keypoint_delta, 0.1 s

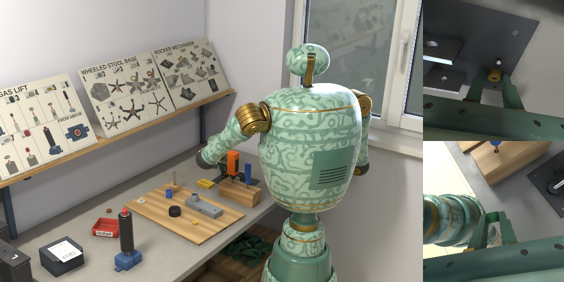R 315 1055 2079, -45 85 -29, -53 1 85, 20. L 76 1143 2279, 22 92 31, -80 0 60, 30. Base. Camera 1164, 0 39 92, 100 0 0

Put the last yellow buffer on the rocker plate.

R500500500494500509505500490 L493476490501501497498501493 B500500500
